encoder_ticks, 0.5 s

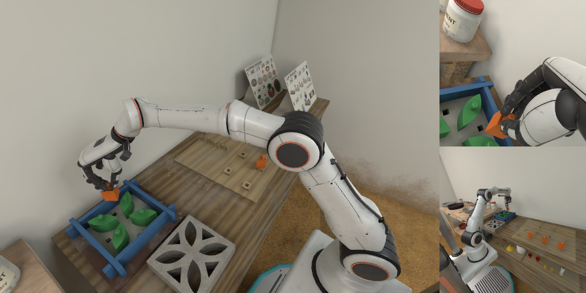R joints -19 35 65 11 54 -54, 755 339 195, 4 4 -100, 68 74 6, 5, tips 21 53 177, 34 77 178, 9 81 179, -15 61 80, -31 60 72. Torso joints 418. Base. Camera 165 440 736, 52 -58 -63, -74 -67 1
1828,2442,2786,2171,2661,1430,5,21,53,177,34,77,178,9,81,179,-15,61,80,-31,60,72,418,0,0,2048

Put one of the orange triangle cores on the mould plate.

1812,2483,2749,2179,2634,1448,0,22,66,173,33,72,176,9,73,175,-15,61,79,-31,60,72,418,0,0,2048
